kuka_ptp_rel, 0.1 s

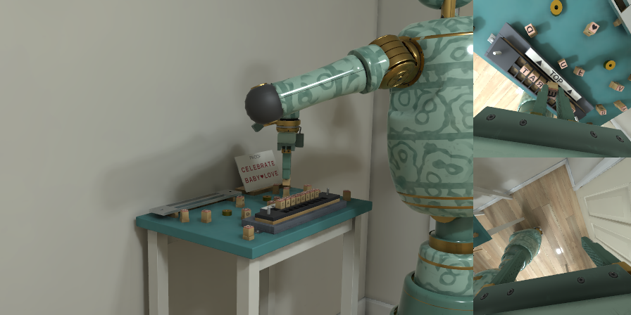R joints 41 88 -9 115 161 -150 89, 339 -457 342, 0 0 -100, 0 -100 0, 110. L joints 53 66 -62 129 105 -111 -42, 352 282 118, 0 0 -100, 68 -73 0, 17. Torso joints 348. Base. Camera -804 1380 438, 77 -61 -17, -62 -78 1

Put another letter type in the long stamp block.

R: PTP_REL {A1 -0.05, A2 0.00, A3 0.02, A4 -0.04, A5 -0.05, A6 0.04, A7 -0.08}
L: PTP_REL {A1 -1.16, A2 3.54, A3 0.31, A4 0.84, A5 -0.88, A6 3.09, A7 6.93}
L: GRIP(0.0)
